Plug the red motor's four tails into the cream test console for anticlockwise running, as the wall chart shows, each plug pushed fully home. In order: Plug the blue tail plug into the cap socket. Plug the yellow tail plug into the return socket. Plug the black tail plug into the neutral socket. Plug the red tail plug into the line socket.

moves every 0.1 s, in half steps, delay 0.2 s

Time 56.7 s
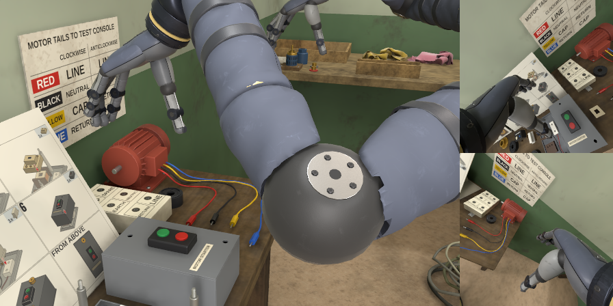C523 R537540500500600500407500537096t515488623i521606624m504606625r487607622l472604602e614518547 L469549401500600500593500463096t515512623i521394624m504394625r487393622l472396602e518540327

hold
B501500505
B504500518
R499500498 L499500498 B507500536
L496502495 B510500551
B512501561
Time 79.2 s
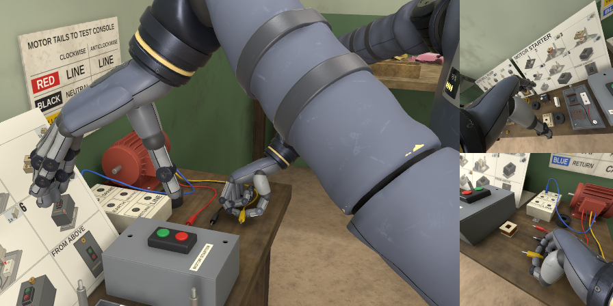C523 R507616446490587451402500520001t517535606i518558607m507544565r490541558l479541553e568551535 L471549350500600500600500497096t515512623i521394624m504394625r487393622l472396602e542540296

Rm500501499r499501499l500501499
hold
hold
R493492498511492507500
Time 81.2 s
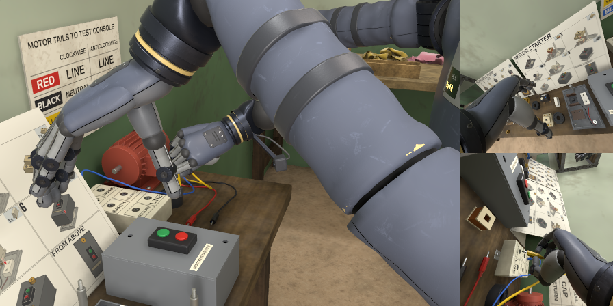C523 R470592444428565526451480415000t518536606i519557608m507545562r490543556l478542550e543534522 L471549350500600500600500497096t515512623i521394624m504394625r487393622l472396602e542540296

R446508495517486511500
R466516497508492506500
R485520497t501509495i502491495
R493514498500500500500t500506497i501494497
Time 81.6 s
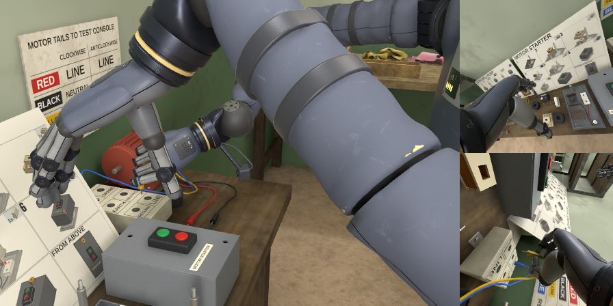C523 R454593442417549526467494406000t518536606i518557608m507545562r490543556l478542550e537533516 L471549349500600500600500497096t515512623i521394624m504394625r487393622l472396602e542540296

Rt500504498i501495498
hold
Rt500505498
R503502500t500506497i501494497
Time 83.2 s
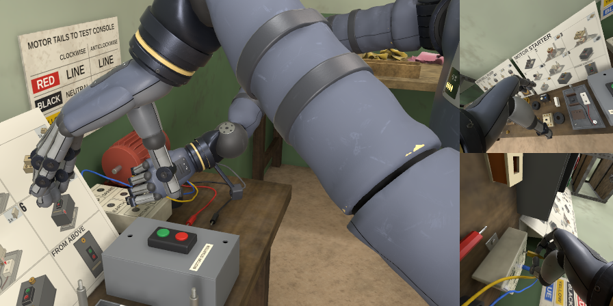C523 R452602442415545526469496405000t517536606i518557608m507545562r490543556l478542550e537541513 L471549350500600500600500496096t515512623i521394624m504394625r487393622l472396602e542540297

R501524502t502514493i503487492
R501526502499500498500t503515491i501485490
R501526504t504517490i498484489
R500524503i502483489
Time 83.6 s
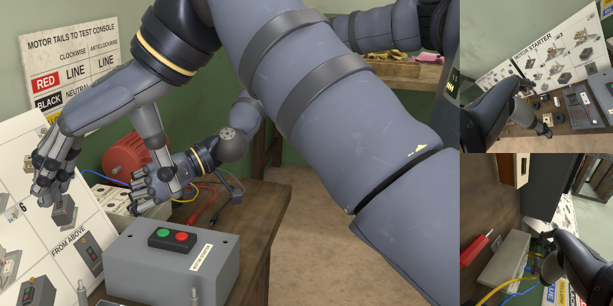C523 R452604442414545526469496405000t515536606i524558609m507545562r490543556l478542550e536542512 L471549349500600500600500497096t515512623i521394624m504394625r487393622l472396602e542541296

hold
hold
hold
hold
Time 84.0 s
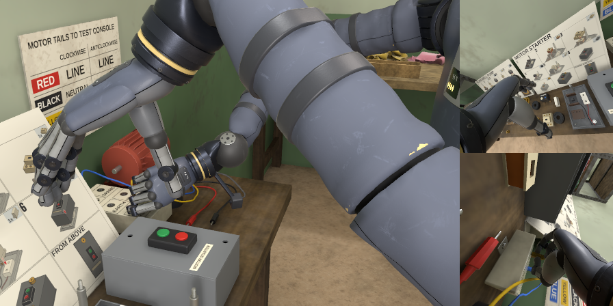C523 R452606442414545526469495405000t514537605i519557608m507545562r490543556l478542550e537544511 L471548350500600500600500496096t515512623i521394624m504394625r487393622l472396602e542541297

R501506502
R501502502
R500496500
R500492500
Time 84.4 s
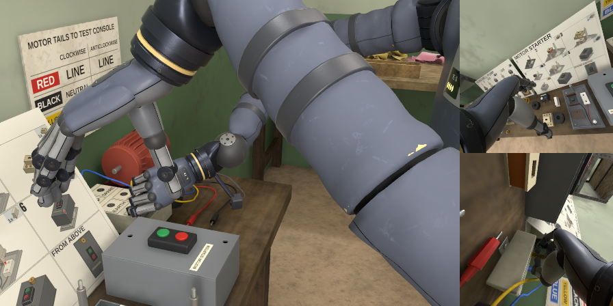C523 R452607442415545526469495405000t515537605i519557608m507545562r490543556l478542550e537544511 L471548349500600500600500496096t515512623i521394624m504394625r487393622l472396602e542541297

R500492500t504515492i502484490
R500492500t503513493i502486491
Rt503515492i502485490
Rt503517490i502483488
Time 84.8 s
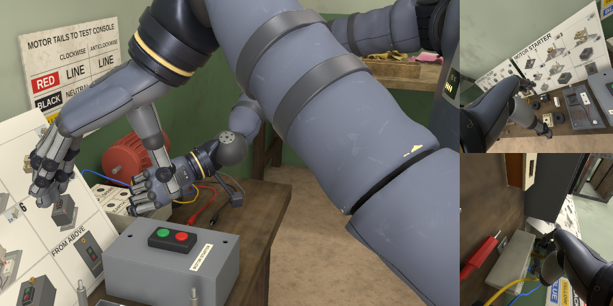C523 R452606442415546526469496405000t516536606i519557609m507545562r490543556l478542550e537543512 L471549350500600500600500496096t515512623i521394624m504394625r487393622l472396602e542541297

Rt503518489i503483488
R500498500t502513493i502488492m500500503r500499502l500499501
R500502500t501503498i500497496m500499506r500498507l501498506
Rt501496500i499505499m500499510r500499506
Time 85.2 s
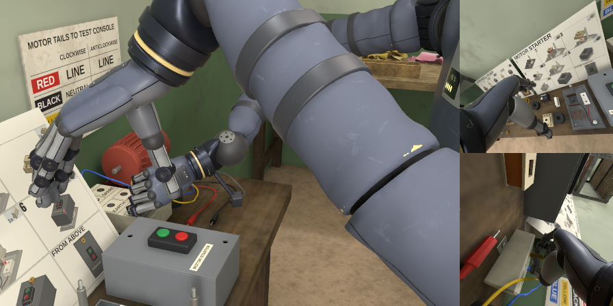C523 R452606442415545526469496405000t517536606i519557609m507545562r490543556l478542550e537543512 L471549350500600500600500496096t515512623i521394624m504394625r487393622l472396602e542541297

R502500499t501494501i499506499m500499509r500499508l501498507
R509498498t501494501i499506500r500499505
R517492496
R526482499t500499500i500501500l500500501
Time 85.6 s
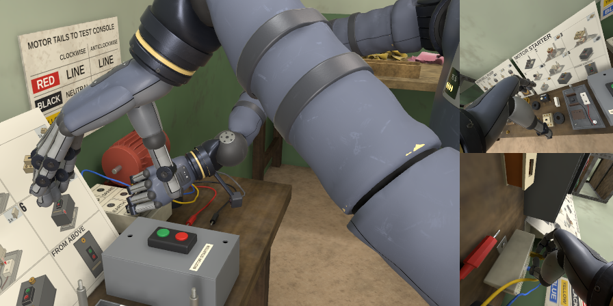C523 R452606442415545526469495405003t517534606i518561607m507543572r490541562l479540557e537543512 L471548350500600500600500496096t515512623i521394624m504394625r487393622l472396602e542540297

R529472504i500499500
R533464509497502497500e509470524
R535460510489508493500e511468525
R533462509477516485500
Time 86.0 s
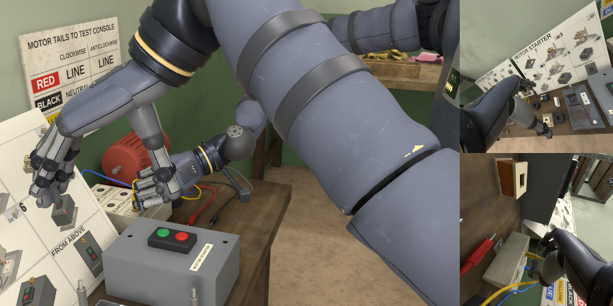C523 R457602442415545526469495405008t518530607i518564607m507543574r490540566l479539559e538541515 L471549350500600500600500496096t515512623i521394624m504394625r487393622l472396602e542541297

R531468505465526477500
R529474504456534472500
R534484503449536470500t499496500i499505500
R539490506447538469500t499488500i499512500
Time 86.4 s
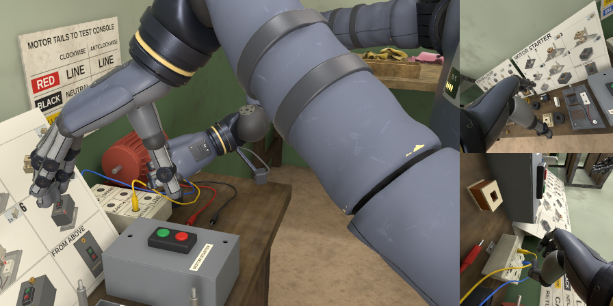C523 R464595444423558527457484411008t518530606i518563607m507543574r490540566l478539559e541536520 L471549350500600500600500496096t515512623i521394624m504394625r487393622l472396602e542540296

R545494509446538467500e524506522
R552500511446538467500i499508500e529508525
R558504513446540467500e536510530
R560508515446540467500
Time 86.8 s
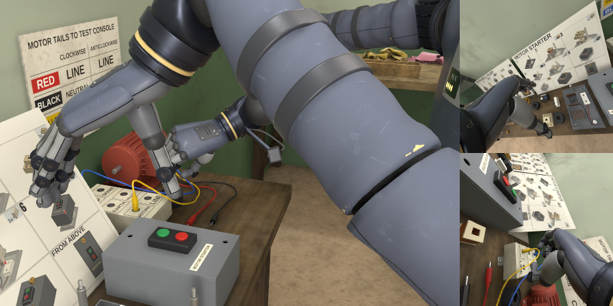C523 R474593445447583517429468437022t517521607i517573608m507543574r490540566l478539559e546538524 L471549350500600500600500496096t515512623i521394624m504394625r487393622l472396602e542540296

R558514516446538467500
R551526517449536467500
R541534515450534469500
R530542511456532472500
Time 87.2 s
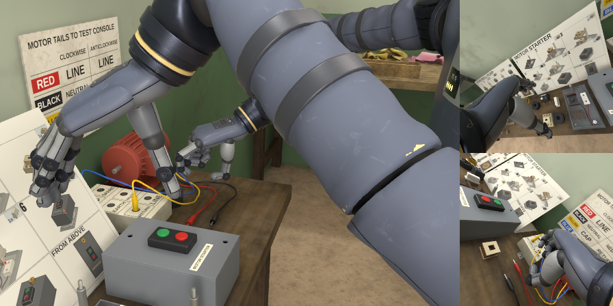C523 R487595447471595492408470475026t517519606i516575608m507543574r490540566l478539559e555541531 L471549350500600500600500496096t515512623i521394624m504394625r487393622l472396602e542540296

R521546509461528475500
R512548505468524480500
R507546505473520484500e514518501
R503538503480514488500e507512499
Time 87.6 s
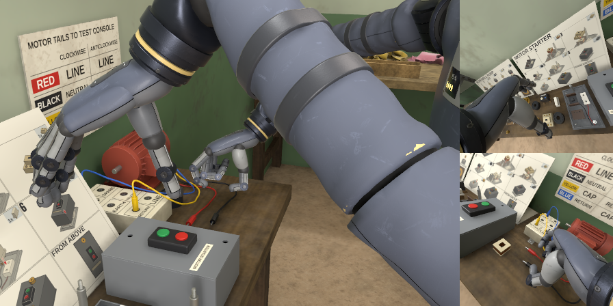C523 R495604448486593465401487505026t517519606i516575608m507543574r490540566l478539559e563546534 L471549350500600500600500496096t515512623i521394624m504394625r487393622l472396602e542540296

R500528503485510492500
R500516500
R500506500499502498500
hold
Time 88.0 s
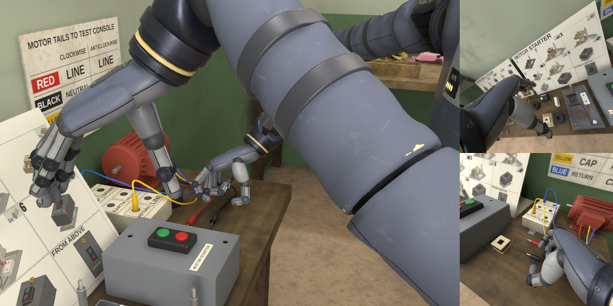C523 R496612449490587452402499518026t517519606i516575608m507543574r490540566l478539559e565549534 L471549350500600500600500497096t515512623i521394624m504394625r487393622l472396602e542540296

R500498500
hold
hold
R500518503500502500500
R501534504500506500500
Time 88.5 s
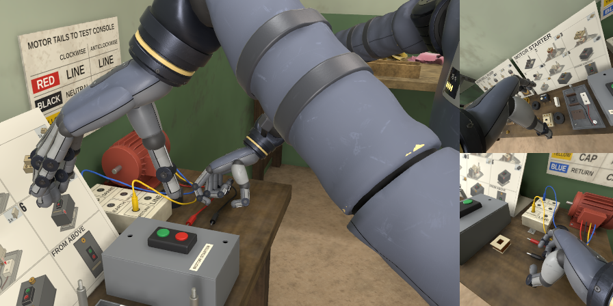C523 R496613449490587451402500519026t517519606i516575608m507543574r490540566l478539559e565549534 L471549350500600500600500496096t515512623i521394624m504394625r487393622l472396602e542540296

R503536503
R501526502
R500516500
R500508500t500504500i500496500
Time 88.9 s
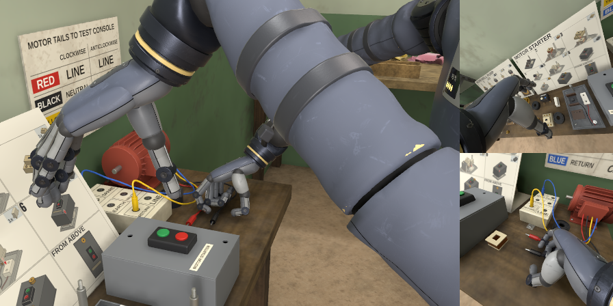C523 R496619449489587451402500522026t517519606i516575608m507543574r490540566l478539559e566553533 L471549350500600500600500496096t515512623i521394624m504394625r487393622l472396602e542540296

R502504499t501512500i502488500
R504502499
Ri501490500
R503500503
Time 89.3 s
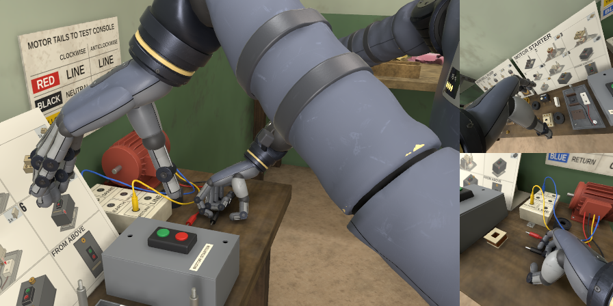C523 R496620449489587451402500522016t517525607i517568608m507543574r490540566l478539559e566554533 L471549350500600500600500496096t515512623i521394624m504394625r487393622l472396602e542540296

R501500502t499496500i500499500
R503500500t500498499i501495498m500500498r500500499l501500499
Rt500501500i500499500m499500500r500500501l501500500
Rr500500501
